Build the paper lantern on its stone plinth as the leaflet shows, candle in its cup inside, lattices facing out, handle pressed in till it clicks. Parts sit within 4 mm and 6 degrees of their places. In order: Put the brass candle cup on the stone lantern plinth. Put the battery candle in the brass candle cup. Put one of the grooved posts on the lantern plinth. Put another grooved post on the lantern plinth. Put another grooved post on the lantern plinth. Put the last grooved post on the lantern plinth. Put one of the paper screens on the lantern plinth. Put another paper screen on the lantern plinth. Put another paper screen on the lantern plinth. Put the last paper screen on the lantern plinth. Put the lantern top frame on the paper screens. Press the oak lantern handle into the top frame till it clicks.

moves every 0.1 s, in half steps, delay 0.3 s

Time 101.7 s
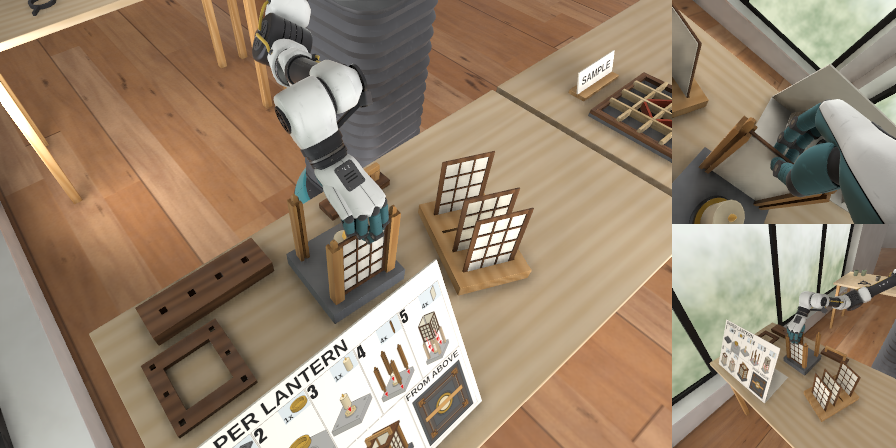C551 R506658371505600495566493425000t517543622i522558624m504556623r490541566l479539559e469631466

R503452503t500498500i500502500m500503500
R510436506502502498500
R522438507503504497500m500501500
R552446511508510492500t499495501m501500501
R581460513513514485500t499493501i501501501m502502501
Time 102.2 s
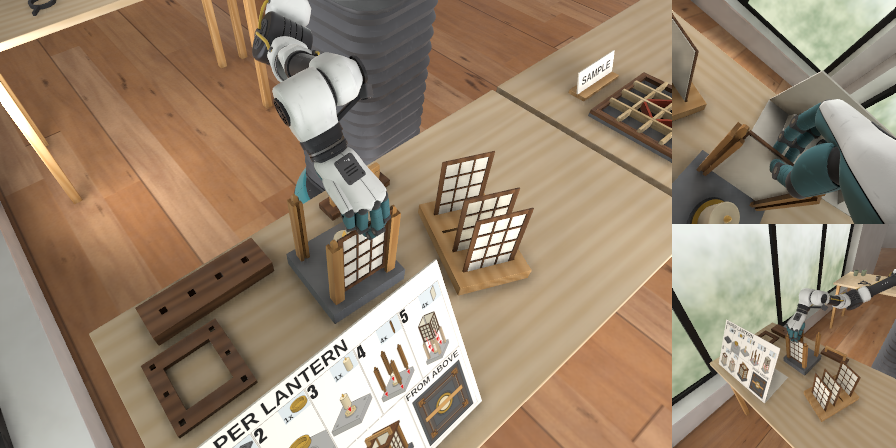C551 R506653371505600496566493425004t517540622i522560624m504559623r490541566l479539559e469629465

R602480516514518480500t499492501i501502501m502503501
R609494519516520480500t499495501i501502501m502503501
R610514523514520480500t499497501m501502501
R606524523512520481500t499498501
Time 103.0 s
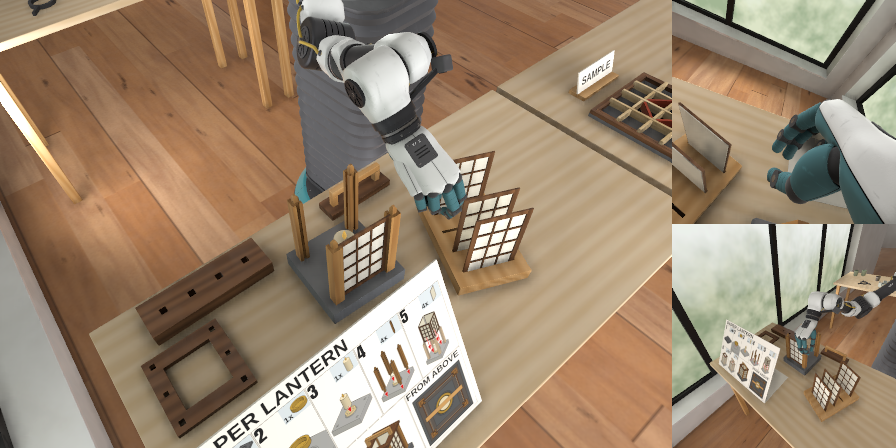C551 R539647376526596508548494412017t515531624i523562625m506563625r490541566l479539559e490631464

R600520525508520480500
R589520523506518480500
R568524520505512485500
R544524513504508491500
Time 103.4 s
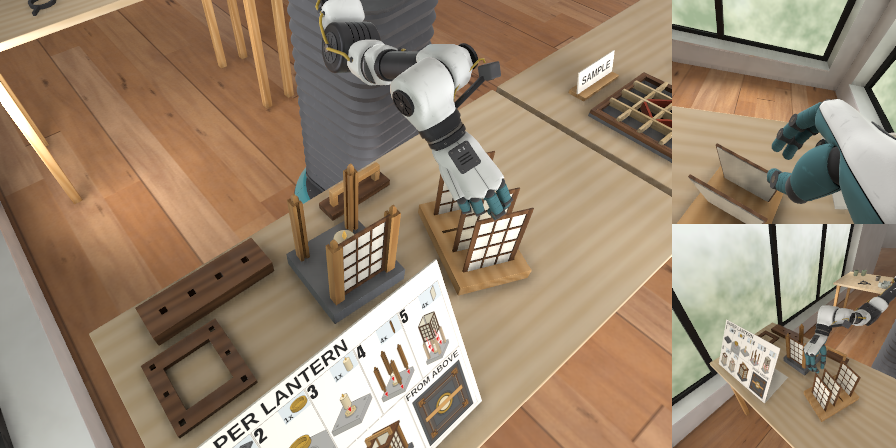C551 R560653380540591510534495406018t515530625i524563625m506563625r490541566l479539559e502635469

R520516508501504496500
hold
hold
hold
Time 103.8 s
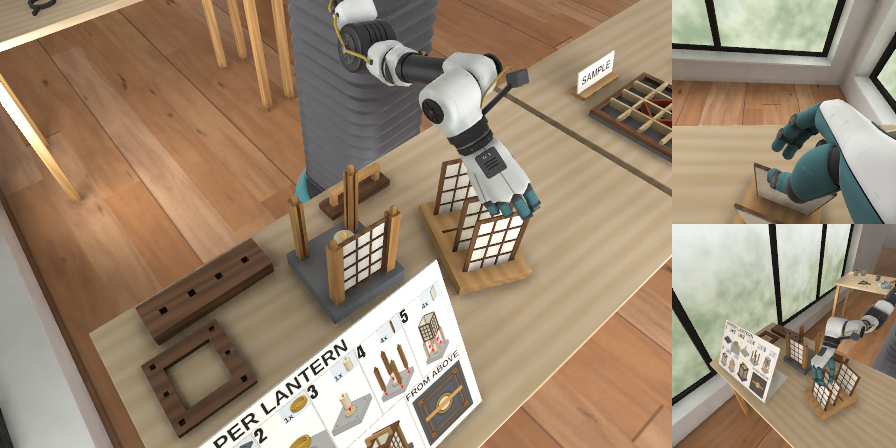C551 R573658382549587510527496404018t515530625i524563625m506563625r490541566l479539559e510637473

hold
R499516504
R499534504
R497546505500502502500
R498534502
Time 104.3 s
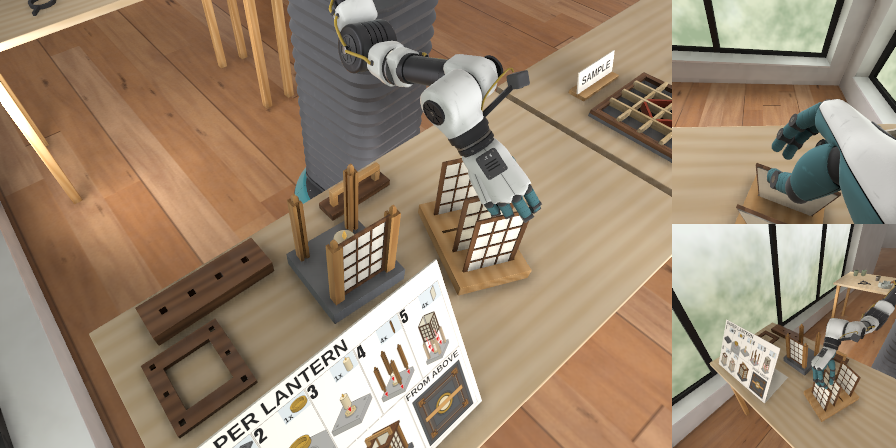C551 R573658383549586509526495404018t515530625i524563625m506563625r490541566l479539559e511638474

R499520504
hold
hold
hold
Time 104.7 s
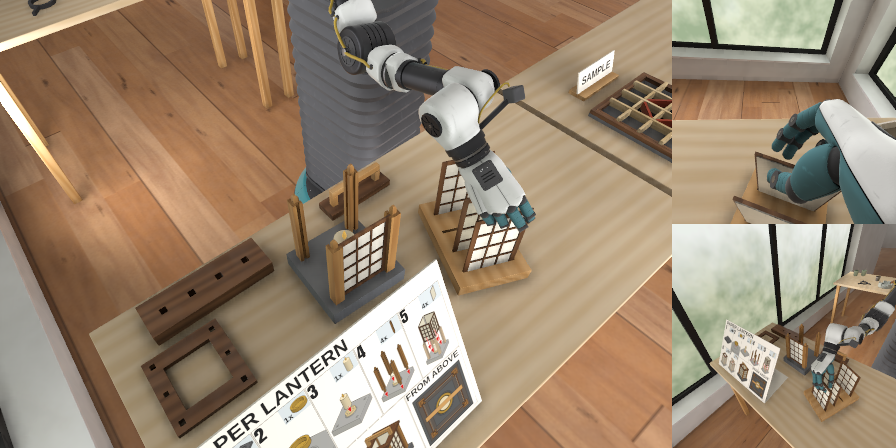C551 R573666383549587509525496403018t515530625i524563625m506563625r490541566l479539559e510640475

R500496502
Rt500506500i498497500m499497500
Rt502513497i498493498m499493497
Rt502514496
Rt502514496i499493498m499494497
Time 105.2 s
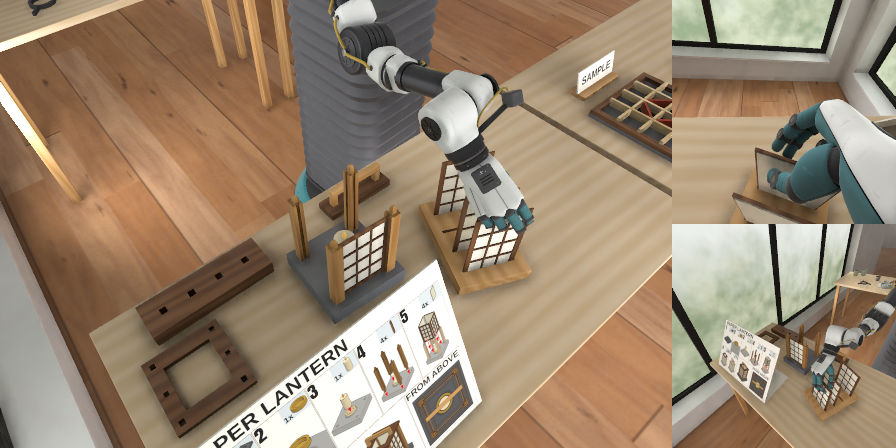C551 R573667383549587509525495403018t515530625i524563625m506563625r490541566l479539559e510640475

Rt502512496i499493498m499494497
Rt502513495
Rt502513494i499494497
Rm500494496
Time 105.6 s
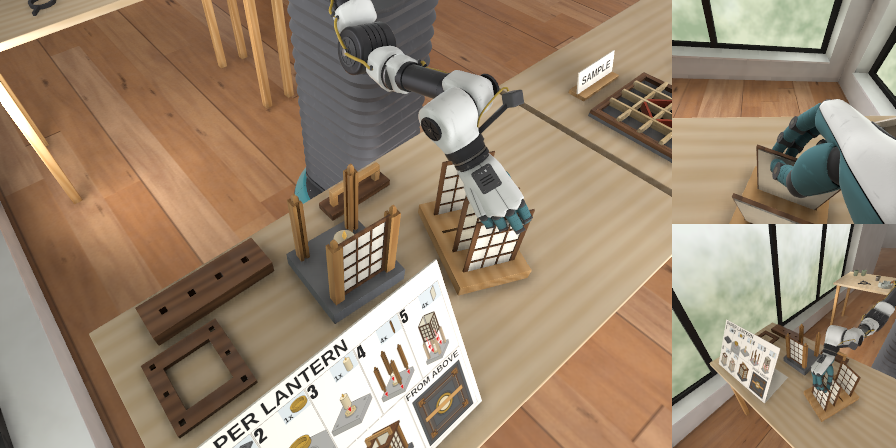C551 R573667383549587509525495403001t516542623i522557624m504557623r490541566l479539559e510640475

hold
Rm500494497
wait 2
R499470504
R497444503
R482424500498508500500
R461422499500516500500
R438418498500526500500
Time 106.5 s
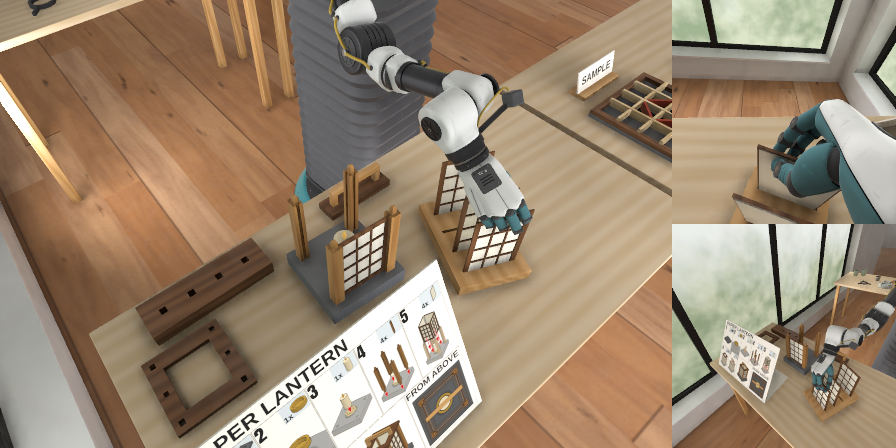C551 R573666383549587509525496403000t516542622i521557623m503557622r490541566l479539559e510640475

R423410495498532500500
R413406497498538500500
R410404500498538500500
R410406502498538500500
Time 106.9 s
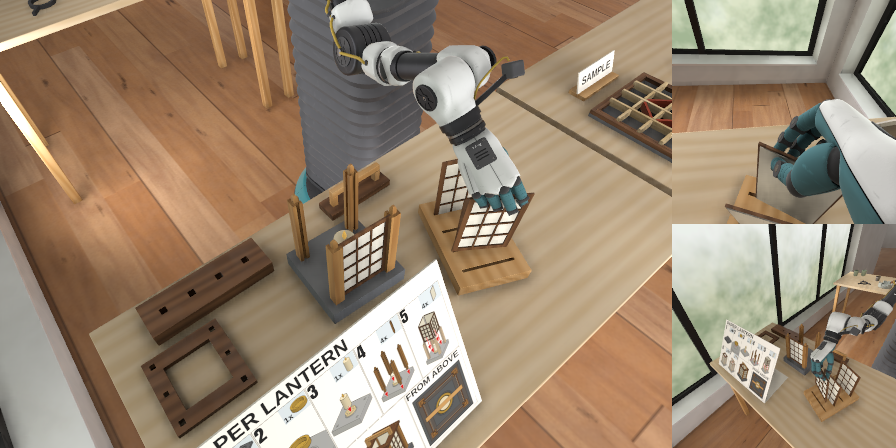C551 R566652382550587504516495401000t517543622i521558623m503556622r490541566l479539559e507640474

R413406503498538500500
R413406507500536500500
R412404511500536500500
R410406512498536500500
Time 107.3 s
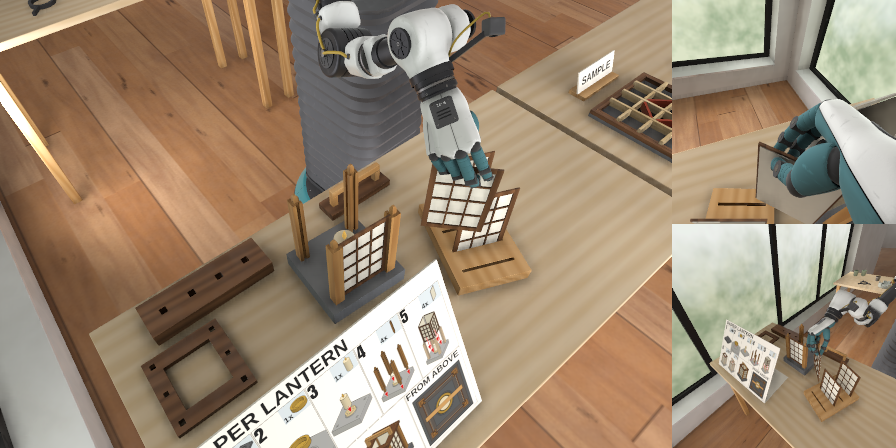C551 R549634381549587490491493401000t517543622i521558623m503556622r490541566l479539559e499639471

R406412509498538500500
R399430498498540502500
R394452485498540502500
R389476470498540502500
